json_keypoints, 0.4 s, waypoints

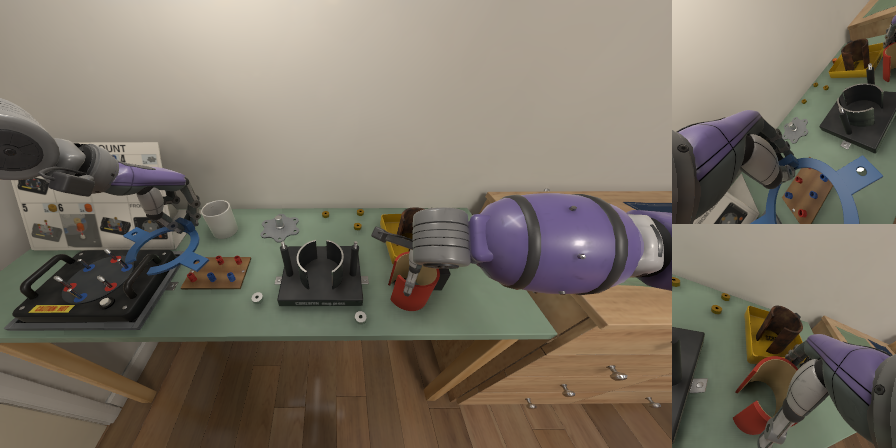R 477 -180 898, 0 0 -100, 84 -54 0, 96, tips 15 -15 122, 21 109 123, 4 108 124, -13 109 120. L 493 286 1022, 0 0 -100, -91 42 0, 8, tips 16 -35 124, 24 -58 125, 6 -58 125, -10 -43 55. Base. Head 0 42. Camera 176 0 1304, 74 0 -67, 0 -100 0
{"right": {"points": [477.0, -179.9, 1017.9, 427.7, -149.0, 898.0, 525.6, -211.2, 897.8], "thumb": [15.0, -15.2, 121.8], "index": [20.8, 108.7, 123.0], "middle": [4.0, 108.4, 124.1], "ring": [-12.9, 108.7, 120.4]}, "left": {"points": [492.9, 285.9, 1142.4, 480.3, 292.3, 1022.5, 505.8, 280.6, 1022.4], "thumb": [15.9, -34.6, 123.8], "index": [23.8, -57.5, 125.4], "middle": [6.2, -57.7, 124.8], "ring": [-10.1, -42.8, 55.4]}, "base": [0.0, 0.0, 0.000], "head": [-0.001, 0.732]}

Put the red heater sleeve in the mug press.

{"right": {"points": [475.9, -180.3, 1008.7, 434.1, -153.9, 888.7, 517.4, -206.8, 888.6], "thumb": [15.5, 9.7, 126.2], "index": [20.5, 92.5, 127.1], "middle": [4.1, 96.9, 125.8], "ring": [-12.9, 98.9, 121.7]}, "left": {"points": [492.8, 285.8, 1142.9, 483.8, 290.6, 1022.9, 501.9, 282.3, 1022.9], "thumb": [16.9, -51.6, 117.8], "index": [22.0, -48.1, 121.9], "middle": [5.5, -50.7, 122.3], "ring": [-10.1, -42.4, 55.6]}, "base": [-0.2, 0.1, 0.000]}
